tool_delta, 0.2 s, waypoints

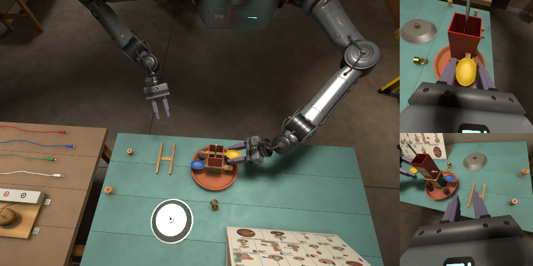R -172 796 517, 22 58 -79, -96 0 -27, 32. L 103 860 366, -82 57 5, 8 2 100, 45. Base. Camera 995, -2 88 48, 100 3 0

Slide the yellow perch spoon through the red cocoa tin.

R500500500500500499500 L501499500500500500512
